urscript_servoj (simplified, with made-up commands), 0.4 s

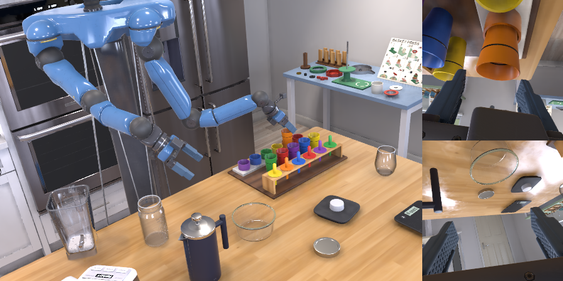R joints -42 65 28 33 -57 -39, 603 390 287, 13 73 -67, -95 27 12, 94. L joints 90 16 93 -15 -73 -157, 29 790 128, -24 57 -79, -92 -38 0, 68. Torso joints 826. Base. Camera 1955 546 1049, -89 -6 -44, -1 99 -11
right: servoj([-0.7292, 1.1374, 0.4861, 0.5843, -0.9933, -0.6752])
right: rq_move(0)
left: servoj([1.5658, 0.2765, 1.6200, -0.2541, -1.2774, -2.7474])
left: rq_move(70)
set_torso([0.826])
set_base([0.000, 0.000, 0.0000])

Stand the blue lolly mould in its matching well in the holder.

right: servoj([-0.7291, 1.1415, 0.4773, 0.5857, -0.9900, -0.6780])
left: servoj([1.4601, 0.4226, 1.4490, -0.3181, -1.2832, -2.6396])
